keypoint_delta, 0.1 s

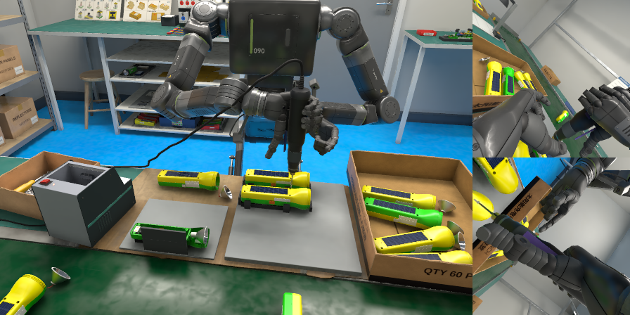R 187 324 692, 61 7 -79, 78 11 61, 13, tips 122 5 24, 20 34 83, 5 31 82, -13 28 80, -23 30 83. L 197 408 793, -60 5 -80, -80 0 60, 55, tips 14 1 125, 15 -94 125, 6 -44 74, -10 -40 66, -21 -39 60. Camera 1322, 0 50 87, 100 -1 0

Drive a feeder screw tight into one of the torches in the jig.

R499498500503503502496502497t500500500i500498494m500499495r499500495l500498495 L500500500497500503504500497t500501499m500500500r500500499l500500500
